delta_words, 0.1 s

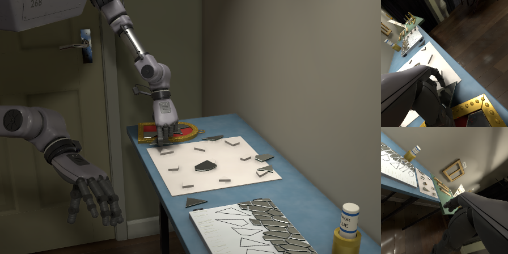R -199 567 893, 8 91 -41, 86 -27 -44, 96, tips 15 -12 123, 26 105 124, 5 106 125, -16 106 122, -40 102 103. L -104 717 1617, -1 98 19, -24 -19 95, 30, tips 16 -15 110, 24 -77 110, 5 -43 71, -11 -40 63, -27 -38 57. Base. Camera 1539, 0 38 92, 100 1 0

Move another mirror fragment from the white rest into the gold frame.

L up 3 near 1 tipaway 0 close 15t500493498i499506498m500500498r500499499l500499499 B500500500
